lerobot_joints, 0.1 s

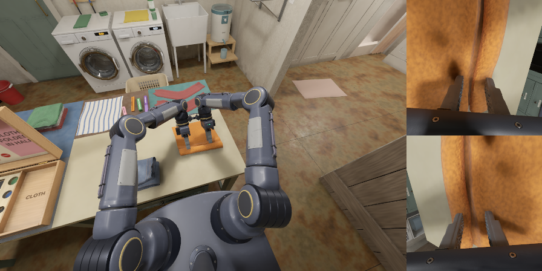R joints 16 70 29 67 -40 92 -63, 468 -181 848, -59 0 -81, 81 0 -59, 32. L joints -12 86 25 46 -25 94 -51, 463 -53 848, -60 0 -80, -80 0 60, 31. Torso joints 555. Base. Head -16 56. Camera 41 -21 1557, 54 -16 -83, -28 -96 0
{"right_j1.pos": 15.8, "right_j2.pos": 70.0, "right_j3.pos": 29.1, "right_j4.pos": 66.9, "right_j5.pos": -39.7, "right_j6.pos": 91.8, "right_j7.pos": -63.1, "right_grip.pos": 29, "left_j1.pos": -12.2, "left_j2.pos": 85.5, "left_j3.pos": 24.5, "left_j4.pos": 46.3, "left_j5.pos": -24.8, "left_j6.pos": 94.0, "left_j7.pos": -50.7, "left_grip.pos": 28, "t1.pos": 554.7, "forward.pos": 0.0, "left.pos": 0.0, "turn_left.pos": 0.0, "pan.pos": -16.2, "tilt.pos": 55.6}

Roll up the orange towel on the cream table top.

{"right_j1.pos": 16.5, "right_j2.pos": 69.3, "right_j3.pos": 29.1, "right_j4.pos": 69.4, "right_j5.pos": -39.7, "right_j6.pos": 90.5, "right_j7.pos": -62.5, "right_grip.pos": 29, "left_j1.pos": -12.0, "left_j2.pos": 84.6, "left_j3.pos": 24.5, "left_j4.pos": 49.3, "left_j5.pos": -24.8, "left_j6.pos": 92.0, "left_j7.pos": -49.7, "left_grip.pos": 29, "t1.pos": 554.0, "forward.pos": -0.1, "left.pos": 0.2, "turn_left.pos": 0.0, "pan.pos": -16.2, "tilt.pos": 55.6}
